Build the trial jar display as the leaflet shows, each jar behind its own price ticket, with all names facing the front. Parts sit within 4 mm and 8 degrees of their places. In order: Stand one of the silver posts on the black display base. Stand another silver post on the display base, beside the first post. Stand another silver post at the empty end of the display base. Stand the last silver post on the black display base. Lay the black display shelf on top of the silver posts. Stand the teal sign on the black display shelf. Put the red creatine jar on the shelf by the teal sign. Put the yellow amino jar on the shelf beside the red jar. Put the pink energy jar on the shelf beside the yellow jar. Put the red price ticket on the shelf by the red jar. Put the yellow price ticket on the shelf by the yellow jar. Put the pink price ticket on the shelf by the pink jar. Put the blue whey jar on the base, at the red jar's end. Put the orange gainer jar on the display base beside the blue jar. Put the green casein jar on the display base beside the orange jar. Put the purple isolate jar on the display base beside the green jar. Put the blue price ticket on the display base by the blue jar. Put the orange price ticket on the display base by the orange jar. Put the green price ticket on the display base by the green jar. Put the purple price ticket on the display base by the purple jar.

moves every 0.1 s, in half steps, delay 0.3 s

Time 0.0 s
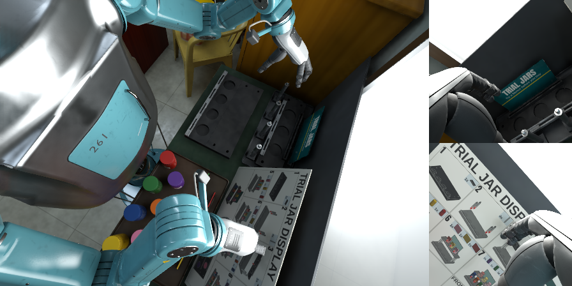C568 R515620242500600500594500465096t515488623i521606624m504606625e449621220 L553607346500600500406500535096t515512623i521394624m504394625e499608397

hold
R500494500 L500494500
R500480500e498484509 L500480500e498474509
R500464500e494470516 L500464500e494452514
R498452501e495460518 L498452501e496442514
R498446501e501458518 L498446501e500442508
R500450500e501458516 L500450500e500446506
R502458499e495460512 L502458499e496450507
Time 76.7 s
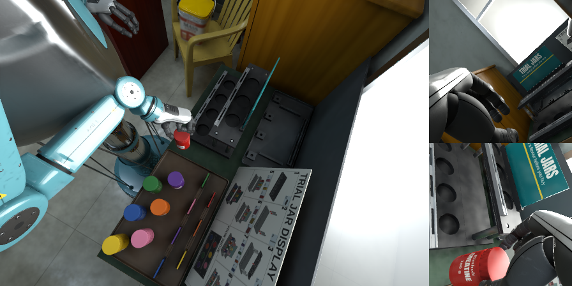C568 R482637313506597475597500524029t515517624i516576625m506545563e423577254 L435622399565574484428567517022t515472625i521435625m504435626e328563418

R565452570500486500500e568528565
R568456567502488499500e580522564
R574460565502488499500e595512557
R580468564500488500500e593504558
R584476562500490500500e579496562
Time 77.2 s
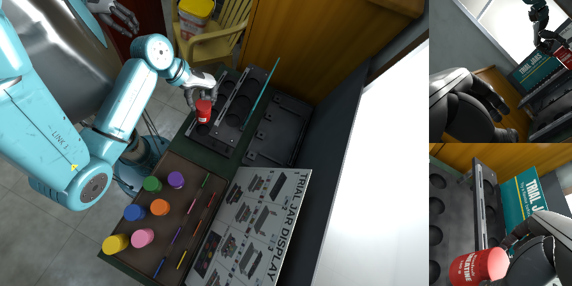C568 R499623332509597476593501535029t515517624i516576625m506545563e443587269 L435622399565574484428567517022t515472625i521435625m504435626e328563418

R585482560502488499500e570492558
R585490560502486499500e566486553
R584502562502488499500
R580516564502488499500e565476547
R568530559502488499500e562472533
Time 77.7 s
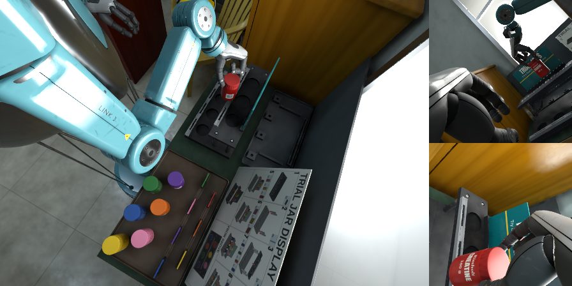C568 R521615349511597477589501545029t515517624i516576625m506545563e465588285 L435622399565574484428567517022t515472625i521435625m504435626e328563418

R555538550502488499500e545476530
R536534537e523486527
R520524523502496499500
R508512512
hold
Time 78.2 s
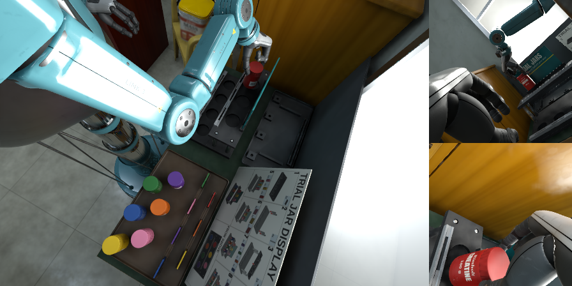C568 R541620365513597478584501555029t515517624i515576625m506545563e481582297 L435622399565574484428567517022t515472625i521435625m504435626e328563418

hold
hold
hold
R502508499499500498500
R502516501e508496498
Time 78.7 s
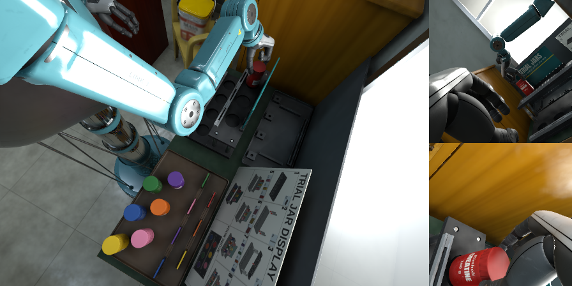C568 R543623368514597479583500556029t515517624i515576625m506545563e483581300 L435622399565574484428567517022t515472625i521435625m504435626e328563418

R502520501e511494497
R502516499e511494495
Re505498496
R500502500
hold
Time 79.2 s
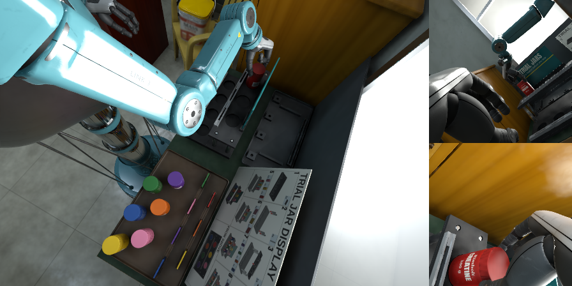C568 R544626368515597479583500556029t515517624i515576625m506545563e484580300 L435622399565574484428567517022t515472625i521435625m504435626e328563418

hold
Rt501509499i500491499
Rt500503500i500497500
Rt500499500i500501500
Rt500499500
Rt500498500i500502500
Rt500498500i500502500
Rt500496500i500504500
Rm500500501
Rt500498500m500499505
Rm500500506
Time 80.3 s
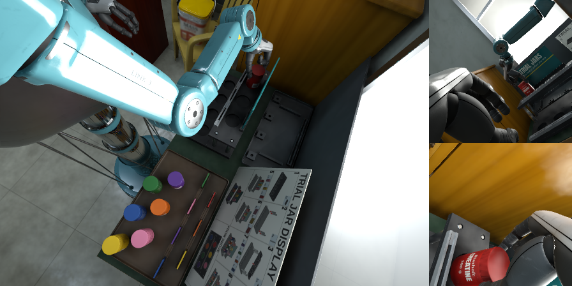C568 R544628368515597479583500556032t515514624i515579625m506545563e484580299 L435622399565574484428567517022t515472625i521435625m504435626e328563418

R500496500t500498500i500502500m500500506
R500482500t500496500i500504500m500500506
R499464496m500499505
R490454486
R477456472m500500502
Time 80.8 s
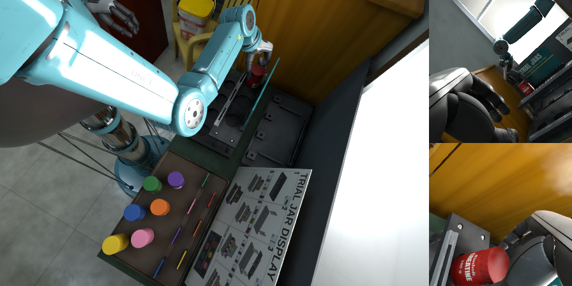C568 R544627368515597479583500556037t515511624i515582625m506544569e484580299 L435622399565574484428567517022t515472625i521435625m504435626e328563418

R457474448
R443494429498502501500
R436510421
R433520418e458510410
R433524418e457502406
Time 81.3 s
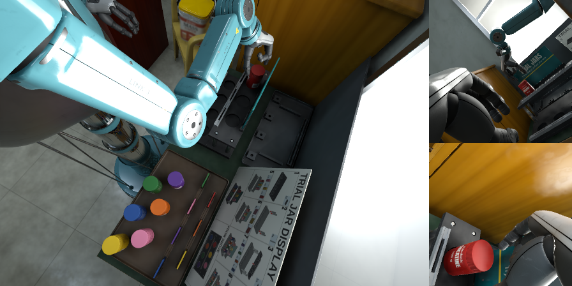C568 R539618362515597479583499556042t515507624i515585625m506544574e483581292 L435622399565574484428567517022t515472625i521435625m504435626e328563418

R433524418e453494408
R433522418e449488409
R433524418e447480409
R433524418e448472411
R433522418500502500500e449464415
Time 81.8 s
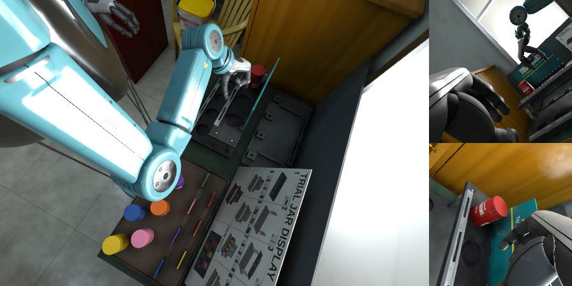C568 R521622340515597479583500556042t515507624i515585625m506544574e471583268 L435622399565574484428567517022t515472625i521435625m504435626e328563418

R433522418e450456417
R433524418e451448423
R433524418
R433524418
R433522418
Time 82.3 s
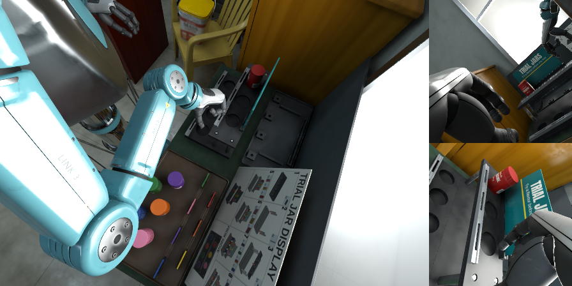C568 R503628318515597479583499555042t515507624i515585625m506544574e457575244 L435622399565574484428567517022t515472625i521435625m504435626e328563418

R433522418
R433522418e460434458
R433524418e462436465
R433524418e456440474
R431524418e492446475
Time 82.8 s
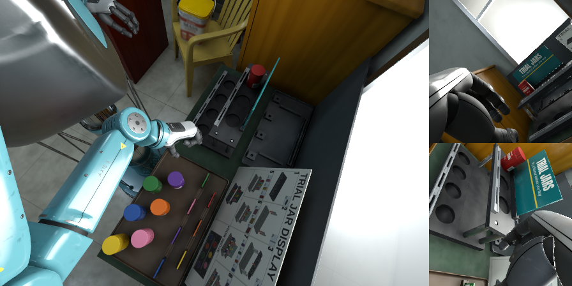C568 R485634296515597479583500555042t515507624i515585625m506544574e444557226 L435622399565574484428567517022t515472625i521435625m504435626e328563418

R431524418498502501500e549456477
R435522417e566470484
R437522417e550480491
R433522418e528490496
R431522418e516498499
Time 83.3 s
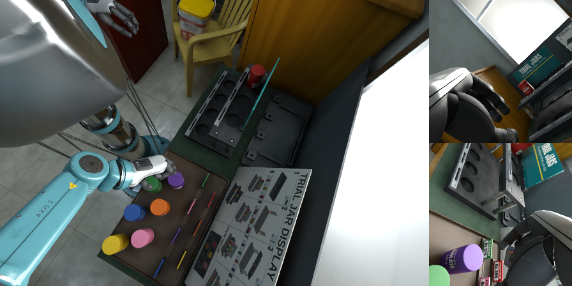C568 R466640274514597478584500555042t515507624i515585625m506544574e442542218 L434622399565574484428567517022t515472625i521435625m504435626e328563418

R431522418e514510504
R436522419e509520508
R438522420e500522508
R443520429501502502500e495526510
R451516442e493526511
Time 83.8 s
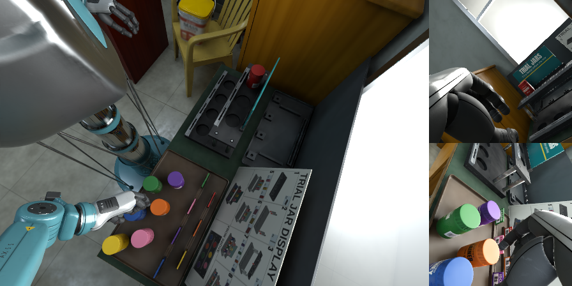C568 R448646251515597478584500555042t515507624i515585625m506544574e450540218 L435622399565574484428567517022t515472625i521435625m504435626e328563418

R461512455e493524511
R473510464
R483506480
hold
hold
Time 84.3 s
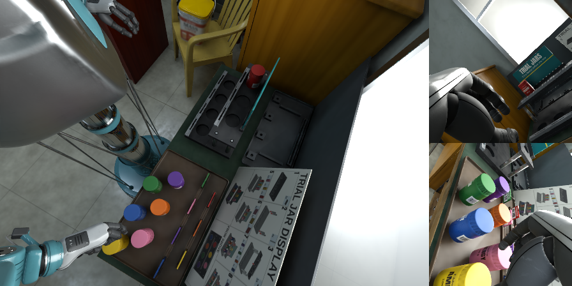C568 R434651234514597479584499554042t515507624i515585625m506544574e449547220 L435622399565574484428567517022t515472625i521435625m504435626e328563418

hold
R504516499t500503500i500497500
R503532497
R502536499t501508500i501493500m500500498
R501532502t500501500i500499500m500499500
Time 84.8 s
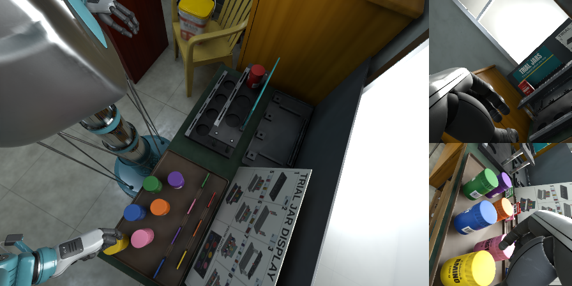C568 R432651232514597479584500554042t515507624i515585625m506544574e447547221 L435622399565574484428567517022t515472625i521435625m504435626e328563418

R501518502t500501500m500500501
R500506500t500498500m500500501
hold
Rt500505500i500494500
Rt500511500i500488500
